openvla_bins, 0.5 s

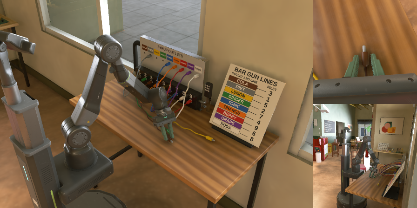R 64 169 1615, 26 96 12, -86 28 -42, 27. Base. Camera 1061, 0 -83 -56

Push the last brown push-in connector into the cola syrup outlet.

129 129 128 128 128 128 1 128 128 128
